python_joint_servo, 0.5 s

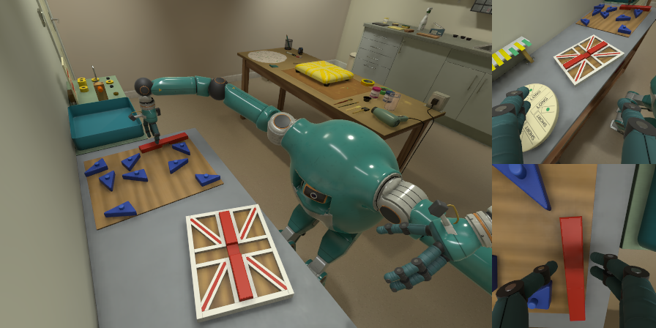R joints 100 104 -72 60 -75 92 -108, 467 -657 61, 1 1 -100, -1 -100 -1, 48, tips 0 -33 146, 12 32 147, -12 32 147. L joints 10 82 86 131 -52 94 -98, 312 308 251, 51 -53 -68, -82 -54 -20, 126, tips 0 75 145, 12 -74 147, -12 -74 147. Torso joints 327. Base. Camera 746 347 709, -50 -60 -63, -80 60 5
right.servo_j([1.747, 1.818, -1.255, 1.044, -1.317, 1.609, -1.878])
right.gripper.move(0.048)
right.move_thumb(0.000, -0.033, 0.146)
right.move_index(0.012, 0.032, 0.147)
right.move_middle(-0.012, 0.032, 0.147)
left.servo_j([0.180, 1.426, 1.492, 2.281, -0.913, 1.643, -1.708])
left.gripper.move(0.126)
left.move_thumb(0.000, 0.075, 0.145)
left.move_index(0.012, -0.074, 0.147)
left.move_middle(-0.012, -0.074, 0.147)
torso.move(0.327)
base.move(0.000, 0.000, 0.000)

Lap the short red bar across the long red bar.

right.servo_j([1.696, 1.817, -1.274, 1.070, -1.286, 1.541, -1.878])
right.gripper.move(0.038)
right.move_thumb(0.000, -0.027, 0.146)
right.move_index(0.012, 0.026, 0.147)
right.move_middle(-0.012, 0.027, 0.147)
